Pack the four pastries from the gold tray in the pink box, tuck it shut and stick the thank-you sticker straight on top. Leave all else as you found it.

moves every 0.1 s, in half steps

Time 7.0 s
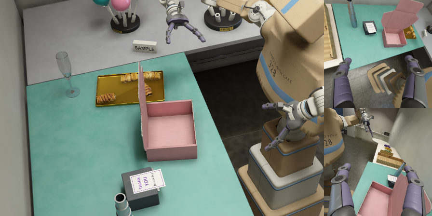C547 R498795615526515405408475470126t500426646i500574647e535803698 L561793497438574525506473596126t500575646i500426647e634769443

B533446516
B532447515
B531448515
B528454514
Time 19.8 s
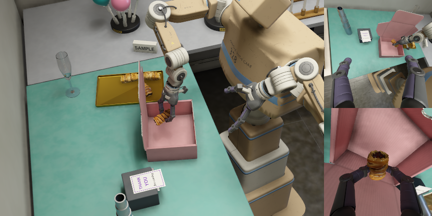C547 R475875585474595485552501415025t500478646i500521646e476780637 L535793517436574521500473596126t500575646i500426647e610770470

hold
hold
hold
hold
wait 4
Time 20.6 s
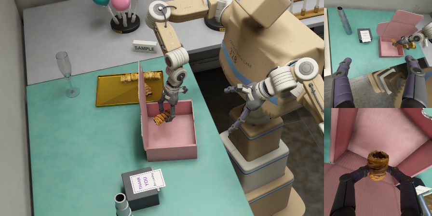C547 R475875585474595485552501415025t500478646i500521646e476780637 L535793517436574521500473596126t500575646i500426647e610770470

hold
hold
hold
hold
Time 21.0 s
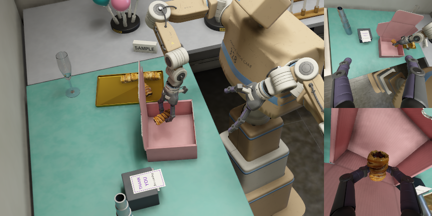C547 R475875585474595485552501415025t500479646i500521646e476780637 L535793517436574521500473596126t500575646i500426647e610770470

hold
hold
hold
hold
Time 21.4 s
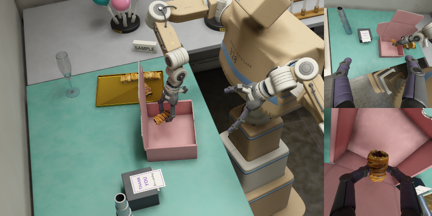C547 R475875585474595485552501415025t500479646i500521646e476780637 L535793517436574521500473596126t500575646i500426647e610770470

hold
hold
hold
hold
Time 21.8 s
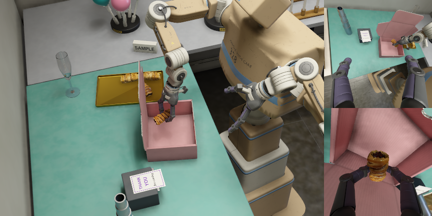C547 R475875585474595485552501415025t500479646i500521646e476780637 L535793517436574521500473596126t500575646i500426647e610770470

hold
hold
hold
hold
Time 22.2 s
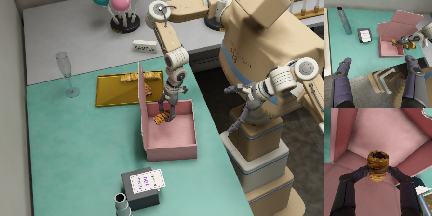C547 R475875585474595485552501415025t500479646i500520646e476780637 L535793517436574521500473596126t500575646i500426647e610770470

R493510481498500501500
R482526457497500503500t500503499
R477544448497498503500i500496499
R478558450495498504500
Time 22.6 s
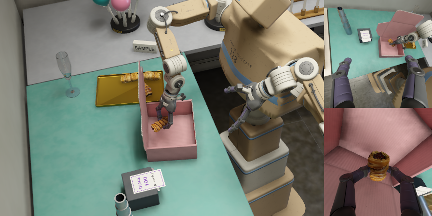C547 R472881578473595484553501415024t500479645i500520646e478785632 L535793516436574521500473596126t500575646i500426647e610770470

R483572459
R486576473497500503500t500502500e518556468
R494568485
R498550494
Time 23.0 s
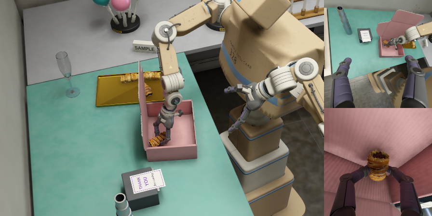C547 R469895571471594483553500415024t500479646i500520646e481797626 L535793516436574521500473596126t500575646i500426647e609770470

R500526500t500499500i500501500
Rt500492500i500508500
Rt500488500i500512500
Rt500489500i500512500
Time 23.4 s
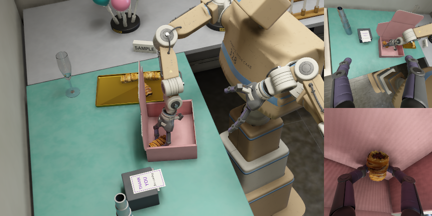C547 R469900570471594482553500415037t500472646i500526646e482800625 L535793517436574521500473596126t500575646i500426647e609770470

Ri500508500
Ri500503500
Ri500501500
hold
hold
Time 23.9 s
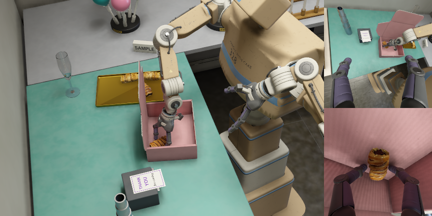C547 R469900570471594482553500415051t500466646i500533646e482800625 L535793517436574521500473596126t500575646i500426647e609770470

R506470507
R510442514
R511420526499502498500
R511406539501506496500
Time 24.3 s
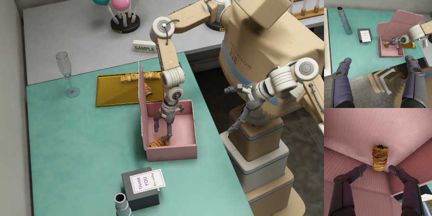C547 R470887574471594482552499414051t500466646i500533646e479793629 L535793516436574521500473596126t500575646i500426647e609770470

R509408556500510494500e480428549
R505418569500516492500
R501434585501520487500
R496450597500524485500
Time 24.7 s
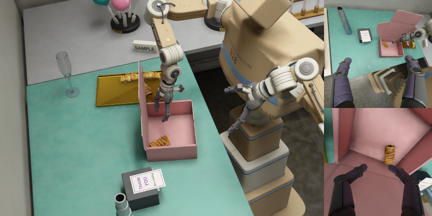C547 R471871589476596484541495409051t500466646i500533646e474779642 L535793517436574521500473596126t500575646i500426647e609770470

R493466604500530485500
R492484606500532485500
R493498604498534484500e493500595
R495506601498534484500t500497500i500504500
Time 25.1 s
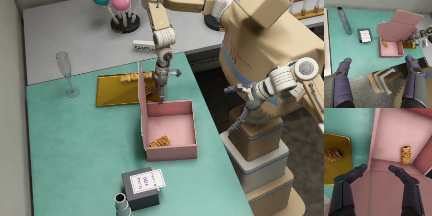C547 R469869611483598488517491402051t500466646i500533646e471777664 L535793517436574521500473596126t500575646i500426647e609770470

R497514596500534485500
R501522595502536485500
R504524590502536485500
R507526585500534485500
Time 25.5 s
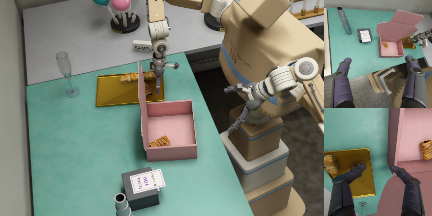C547 R469874631491599491490490401057t500463646i500537646e473781683 L535793517436574521500473596126t500575646i500426647e610770470

R507524577501534487500
R502522568501534489500
R496520561501536489500
R492516552501536489500e515508533
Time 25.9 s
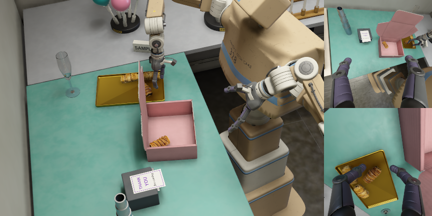C547 R469879645498600493464493407057t500463646i500537646e477786696 L535793517436574521500473596126t500575646i500426647e609770470

R485512542502536491500
R478508533502536493500
R473506528503536495500
R469504523501536496500
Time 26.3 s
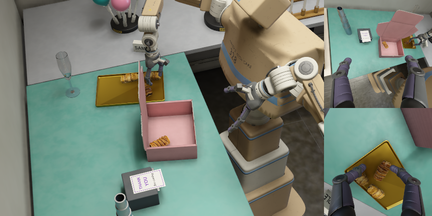C547 R464881651501600494442496418057t500463646i500537646e479787700 L535793517436574521500473596126t500575646i500426647e609770470

R465502518501536496500
R463500514501536496500
R460502511501538498500
R459506509501536498500
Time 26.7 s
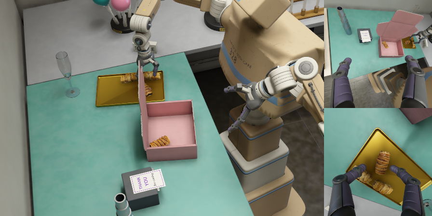C547 R455882655503600494420499440057t500463646i500537646e478788700 L535793517436574521500473596126t500575646i500426647e609770470

R465514508499530498500
R472518506500524500500
R486512502
R498502501501504502500
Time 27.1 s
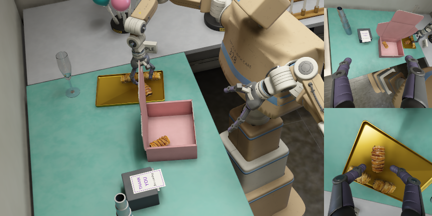C547 R449886655504600494413500451057t500463646i500537646e477790697 L535793517436574521500473596126t500575646i500426647e609770470

hold
hold
R502498499
hold
R502510499
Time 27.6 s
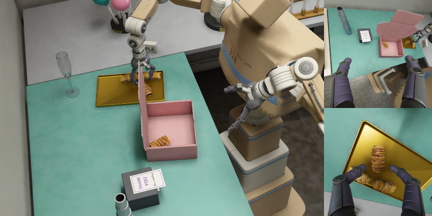C547 R450886655503600494412500452057t500463646i500537646e477790697 L535793517436574521500473596126t500575646i500426647e609770470

R504532499500498500500e494510485
R506544498t500502500i500496500
R506544498500498500500t500503500i500495500
R504542501t500502500i500497500
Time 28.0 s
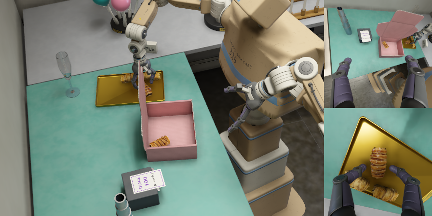C547 R450895655504600494413500451054t500464646i500535646e476794694 L535793517436574521500473596126t500575646i500426647e609770470

R502536501i500500501
R502524501i500501500
R502510501
hold
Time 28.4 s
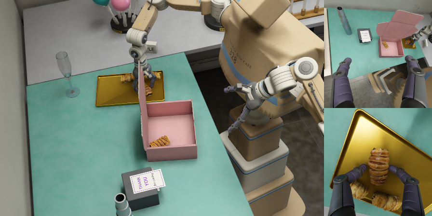C547 R450901655504600494413500450052t500465646i500534647e475797693 L535793517436574521500473596126t500575646i500426647e609770470

hold
Rt500512500i500488500
hold
Rt500508500i500492500
Rt500503499i500494499
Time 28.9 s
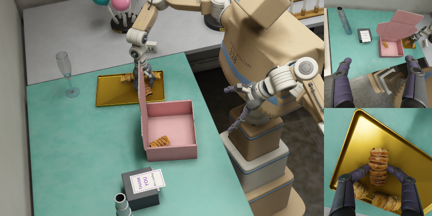C547 R450901655503600494413500451034t500475646i500526647e475797693 L535793517436574521500473596126t500575646i500426647e609770470

Rt500503499i500494499
hold
hold
Rt500503500
hold
